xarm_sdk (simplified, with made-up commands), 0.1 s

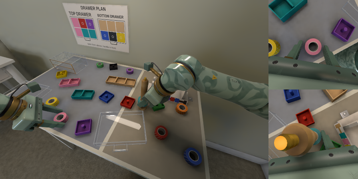R 527 11 50, 21 45 -87, 90 -44 -1, 45. L 414 340 20, 33 -38 -86, -76 -64 -1, 61. Base. Head 8 45. Camera 247 12 389, 70 10 -70, 14 -99 0
right.set_servo_cartesian([526.9, 10.7, 50.3, -179.5, -29.8, 63.6])
right.set_gripper_position(346)
left.set_servo_cartesian([414.3, 339.6, 20.4, -179.1, -30.3, -50.3])
left.set_gripper_position(471)
base.move(0.0, 0.0, 0.0)
head.move(8.1, 44.6)

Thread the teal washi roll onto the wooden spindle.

right.set_servo_cartesian([527.5, 10.8, 50.8, -179.5, -29.7, 63.6])
right.set_gripper_position(470)
left.set_servo_cartesian([414.8, 339.8, 20.8, -179.2, -30.3, -50.8])
left.set_gripper_position(324)
